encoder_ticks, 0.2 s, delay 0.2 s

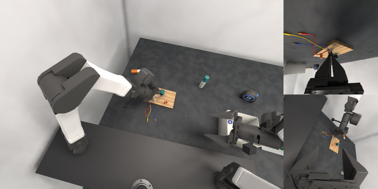R joints -24 -19 144 65 30 34, 223 -198 208, 27 83 -49, 80 10 60, 75. L joints 36 17 130 -6 81 -12, 373 48 43, 41 -50 -77, 78 63 0, 2. Camera 19 15 709, 48 11 -87, 22 -97 0
1775,1833,3691,2791,2389,2437,75,2459,2243,3527,1978,2966,1917,2

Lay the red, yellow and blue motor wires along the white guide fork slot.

1775,1833,3691,2791,2389,2437,75,2470,2282,3496,2019,2992,1932,0
